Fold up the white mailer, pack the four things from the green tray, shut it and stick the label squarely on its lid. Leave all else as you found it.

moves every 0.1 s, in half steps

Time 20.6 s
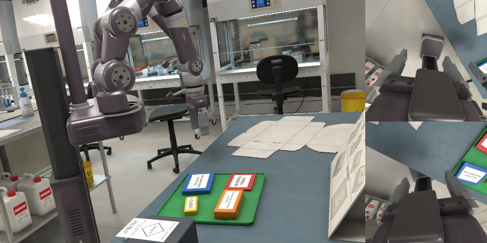C514 R505592563500600500530500405094e485470550 L499569632500600500529500404094e453461624

R497498499 L497498499
B501502498
B503507493
B506514486
B509521478
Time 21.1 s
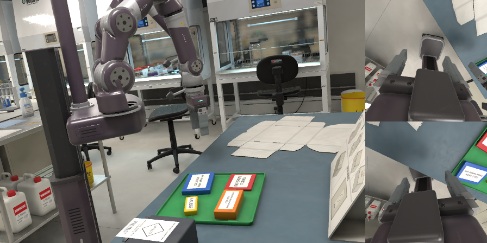C514 R505592564500600500528500404094e485470552 L501569633500600500526500404094e454461626

B513529471
B516536464
B518541459
B521546452
B525552446
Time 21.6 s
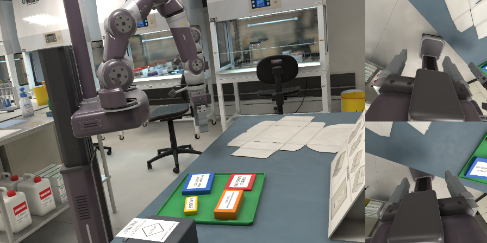C514 R507592573500600500515500401094e485470564 L512569641500600500514500401094e465461641

B527556443
B528560439
B530563435
B531565433
B532566432
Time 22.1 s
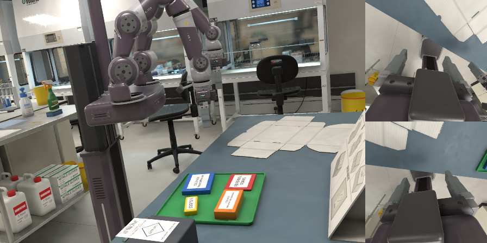C514 R514592589500600500490500400094e489470583 L535569654500600500489500401094e487461663

B533567430
B533567429
B533567430
B531565434
B530563436
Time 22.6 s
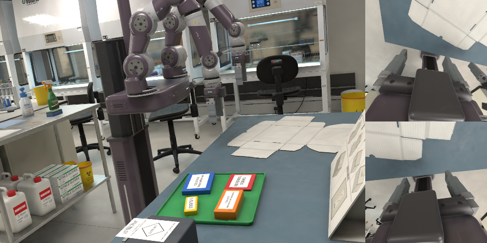C514 R524592602500600500466500406094e499470602 L561569660499600500465499406094e516461681

L497498497 B529560438
B527556442
B524552446
R497500497 B522548450
B519541457
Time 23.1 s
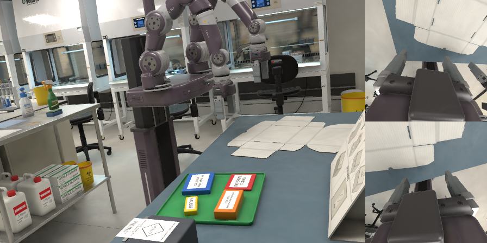C514 R535592610500600500448500415094e510470616 L582569660499600500447499415094e543461689

B516536464
B513529471
B510523477
B507515485
B503508492
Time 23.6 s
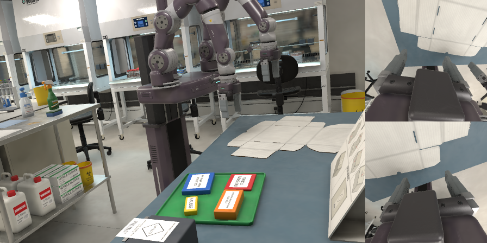C514 R540592613500600500441500419094e517470622 L592569658499600500440499420094e557461691

hold
hold
hold
hold
hold
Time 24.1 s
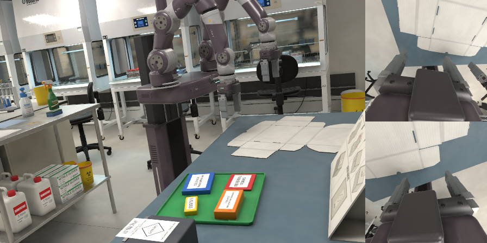C514 R540592613500600500441500419094e517470622 L591569658499600500440500420094e558461691

R501498502 L501498502
R498488501e500490500 L498488501e500490500
R496474501e500476500 L496474501e500476500
R496470501e502472499 L496470501e502470499
R498480501e502480499 L498480501e502480499
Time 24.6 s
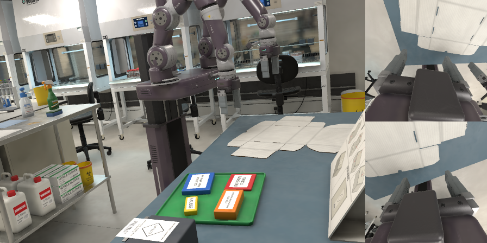C514 R540587613500600500441500419094e517466622 L591565658500600500440500420094e558457691

hold
hold
hold
hold
hold
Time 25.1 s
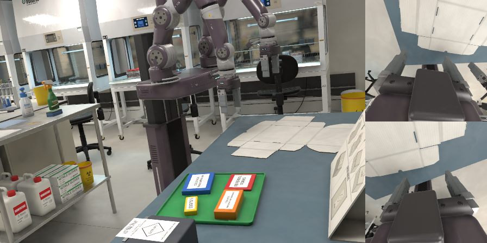C514 R540587613500600500441500419094e517465622 L591565658499600500440500420094e558456691

R533506487502500499460 L525520494500500500460
R571516472503500497460 L554544486502498499460
R600526460503498497460 L581564477503498497460
R613528453505498496460 L594570472503498497460
R617528452505500496460 L597572474501498497460
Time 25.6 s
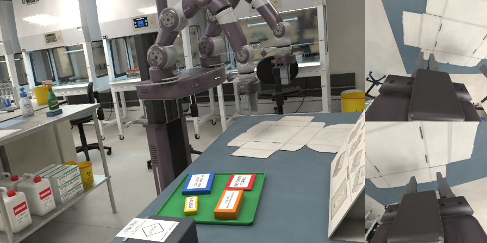C514 R562592605502600504441504419037e527473617 L609578653500600502441502420000e571466683

R617526452504500494460 L595574474501498496500
R613526453504500494479 L591572476503500495500
R615528453504498494500 L593574475503500495500
R609536455504498494500 L587578477501498496500
R600544458503500495500 L575584479501498496500
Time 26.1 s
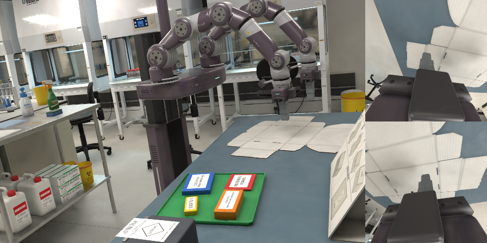C514 R591601593504600508442509419000e541494610 L632598647501600504442504419000e589490675

R564556472503500495500 L549580488
R528560489 L521568495
R504542499499500496500 L502540499499500496500
R496516501
R496502501 L498500501
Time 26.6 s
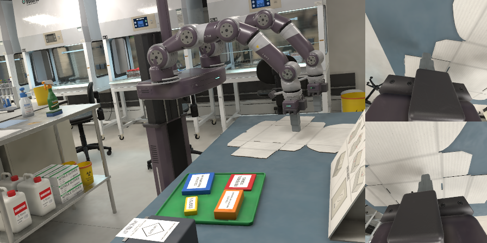C514 R597611591506599509442510419000e546509607 L636610645503600505442505419000e594504672

hold
hold
hold
hold
hold
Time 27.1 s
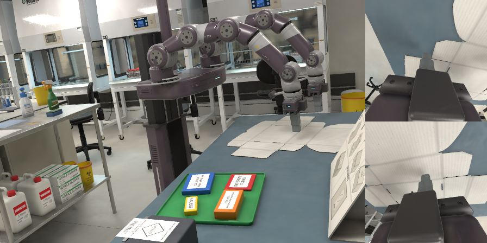C514 R598611591506599508442510419000e546509607 L637611645503600504442505419000e595504672

R496496501 L496496501
R494496502 L494494500
hold
hold
hold
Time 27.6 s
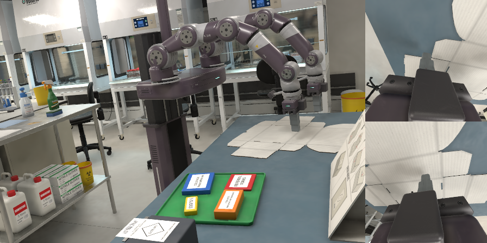C514 R597611591506599508442510419000e546508607 L636610645503600504442505419000e594503672

R501524504 L497526497
R504546507 L496550493
R504550505 L496558493
R503532503 L496544495
R499520503 L495530497
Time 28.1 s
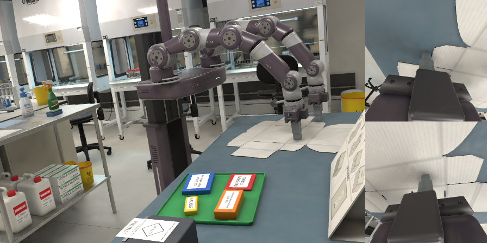C514 R599620592506599509442510419000e547516607 L636621644503600505442505419000e595512670

R497514503 L496518499
R496510501 L498508501
hold
hold
R496512501 L495506497
L491506492
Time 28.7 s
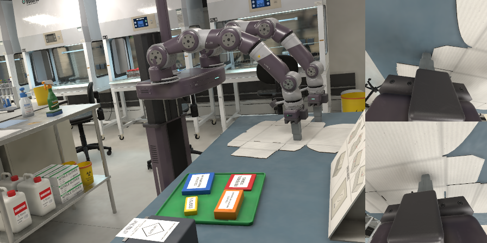C514 R599620592507599508442510419000e547518607 L635622644503600504442505419000e596514670

L490504489
L487502486
L490494489
L491484492
L491474492
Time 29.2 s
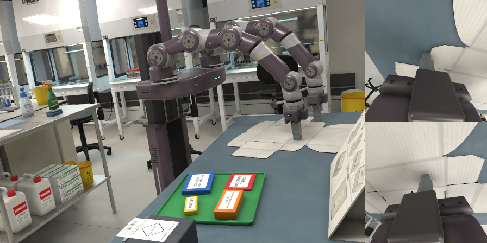C514 R599620592506600508442510419000e547517607 L634621643503600505442506419000e595513669

L490470491
L489472487
L489472485
L485470480
L482468477
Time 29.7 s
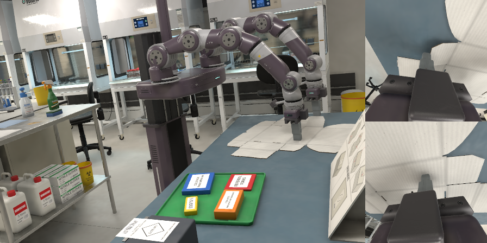C514 R598620591506600508442510419000e547518607 L633614641504600505442506419000e593507669

L476470468495500504500
L470472462491500505500
L466480455490500508500
L462492450490500508500
L461504448490500508500
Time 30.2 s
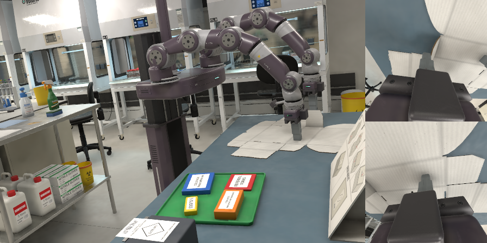C514 R598620591506600508442510419000e547518607 L626607631500600500442500419000e589502666

L464502451489500506500
L466512455490500508500
L469522458490500508500
L473532465490500508500
R496508501 L478538472491500505500
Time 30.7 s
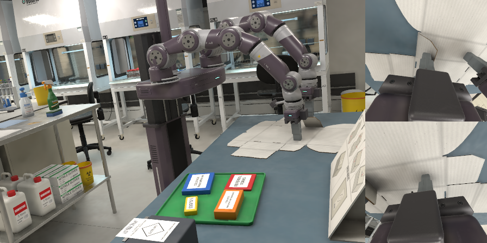C514 R598620591506599508442510419000e547517607 L618611620494599491442489419000e587507662

R489488491501500502500 L485538480
R474468473497500503500 L492532488496500501500
R453466442491500505500 L494526494498500501500
R434478417488500508500 L493520498
R426490405489500510500 L494512500
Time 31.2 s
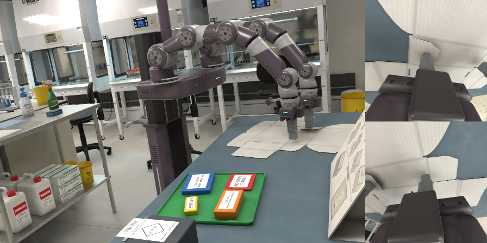C514 R592616583504600504442506419000e544511602 L616619617492599489443486419000e587514660

R426494407489500510500
R441504425490500508500
R459512448491500505500
R478512474
hold
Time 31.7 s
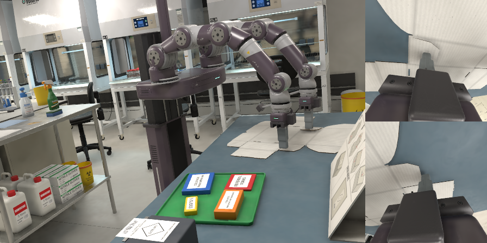C514 R578617564498600496442496419000e538511594 L616620616492599489443486419000e587514660

R497498499
hold
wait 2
R501500502
hold
R500500500
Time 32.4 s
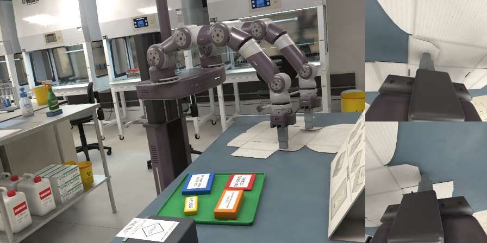C514 R578617563497600496442495419000e539512594 L616620616492599489443486419000e587514660

hold
hold
hold
R498510501
R498520501
R498520501
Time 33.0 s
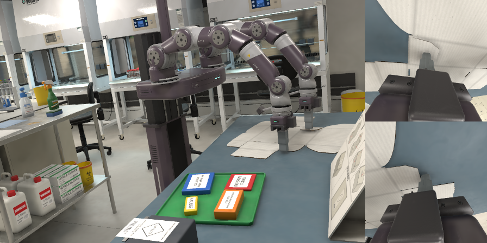C514 R578620563497600496442495419000e539514594 L616620616492599489443486419000e587514660

R498514501
R501508504
R505504509
R508504512
R510502516
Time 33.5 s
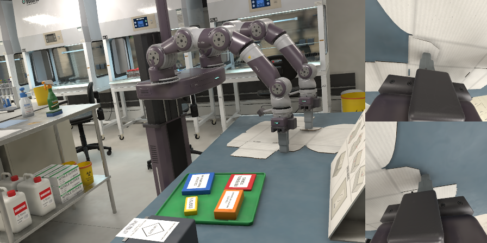C514 R579621564497600496442495419000e539516594 L616620616492599489442487419000e587514660

R507496515
R506486511
R505476509 L498504501
R505472509
R506470513
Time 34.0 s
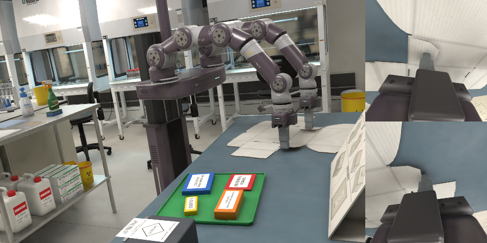C514 R580617565497600495442494419000e540512595 L616620616492599489442487419000e587514660

R510470516
R513470519
R514470523
R521468531506500498500
R526470540507500496500
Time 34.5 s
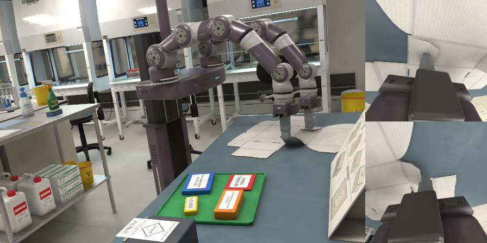C514 R583608569498600496442496419000e540506598 L616620616492599489442487419000e587514660

R532478546508500493500
R534490552510500492500
R536502551512500492500
R535504547510500492500
R532512546510500492500
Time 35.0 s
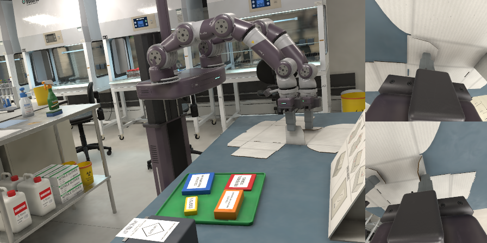C514 R591606580503600504442505419000e542505603 L616620616492599489442486419000e587514660

R530522545510500492500
R525532538510500492500
R521540531508500493500
R513538521
R507532515
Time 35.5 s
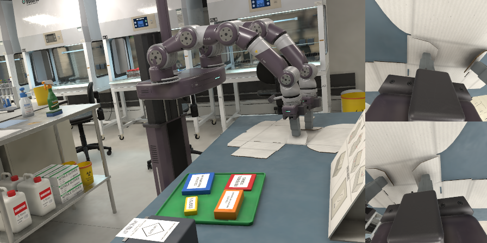C514 R597615589508599511442513419000e545512605 L616620616492599489442486419000e587514660

R503526508502500499500
R501522504
R501514502
hold
hold
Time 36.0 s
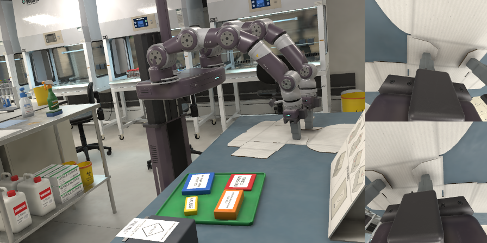C514 R598619590508599511442514419000e546516605 L616620616492599489442486419000e587514660

R498500501 L499500503
R494476494496500501500 L502476506502500499500
R489446487495500504500 L506446513505500496500
R482420479491500505500 L514418523508500493500
R474412473488500508500 L515412531511500490500
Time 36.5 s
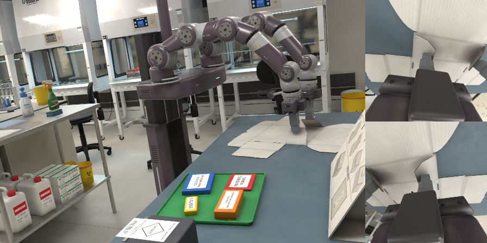C514 R595608587505600507442509419000e544508605 L618609619495600493442491419000e586506661

R473418469487500511500 L520420533513500489500
R475436470489500510500 L519438532512500492500
R485464480 L515464520509500495500
R493486492497500503500
hold
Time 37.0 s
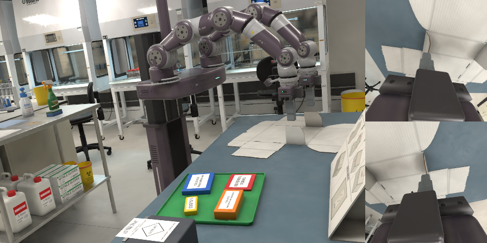C514 R591597582500600500442500419000e541498606 L622598624500600500442500419000e584496664

R498498501
hold
hold
hold
R496498501
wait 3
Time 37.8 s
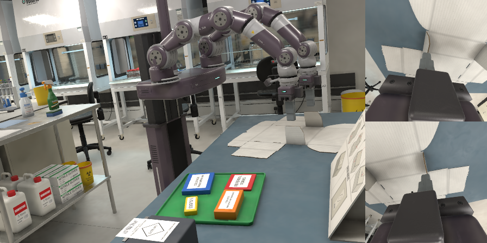C514 R591597582500600500442500419000e541498606 L622598624501600500442500419000e584496664

R477498527503500501500 L479498532503500503500
R455500553508500504500 L460500564506500506500
R435500577510500505500 L445500593509500508500
R426500586513498506500 L438500603510500509500
R424502589513498508500 L435502607510500509500
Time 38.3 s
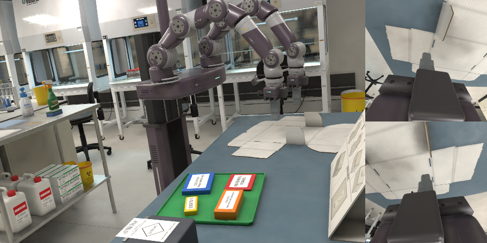C514 R577598597496600507442504418000e538490610 L611598643495600506442502419000e582488669

R423504589515500508500 L435504607511498509500
R423502589515500508500 L435504607511498509500
R423504589513498508500 L435504607512500511500
R427516584513498508500 L438512603512500511500
R435530575513500506500 L443526595511500509500
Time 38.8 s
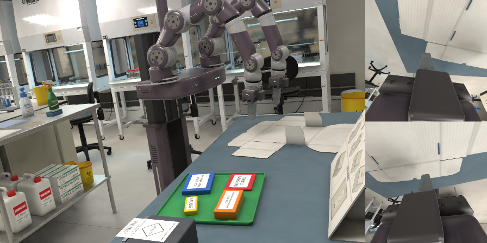C514 R558601619490598518442509419000e534483618 L595601670487598515442505419000e581480678

R460544545508500506500e521526506 L465542558
R483550518e526538495 L485552524
R497536503e517526494 L497538503
Re505512496 L498516501
R496500501 L496500501
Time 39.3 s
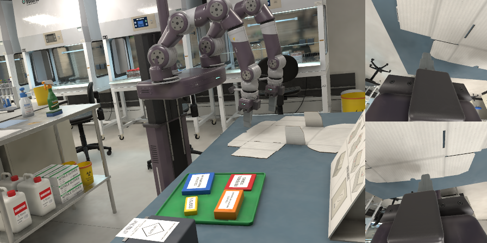C514 R555609623488597521442510419000e538489618 L592610675486598517442506419000e584487678

hold
hold
hold
hold
L498498501
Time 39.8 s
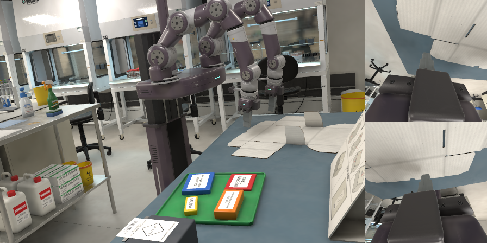C514 R555609623488597521442510419000e538489618 L592610675486598517442506419000e584487678

L498498501
R497498499
hold
hold
hold
R499528503 L499526503
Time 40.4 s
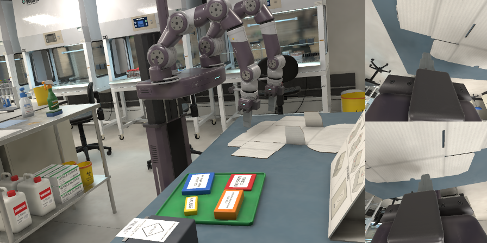C514 R555609622488597521442510419000e538489618 L592610675486598517442506419000e584487678

R497552503501500497500 L499550504501498502500
R494552502 L501554502
R498536501 L502542499
R496524501 L498528501
R496518501 L497518503
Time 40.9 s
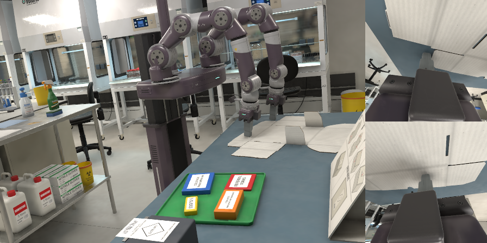C514 R555620623489597522442511419000e542498616 L592621676484597517443505418000e589497676

L498508501
hold
hold
R496512501 L495508497
R496514501 L491506492
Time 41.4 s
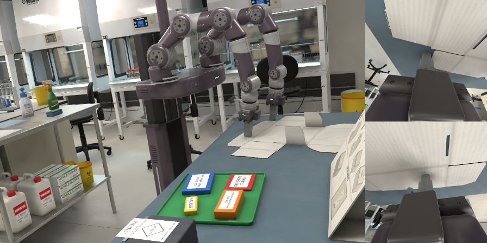C514 R555620623489597521443511419000e542498616 L592621676485597517443505418000e589497676

L488504489
L487502486
L488494489
L492486494
L494476494
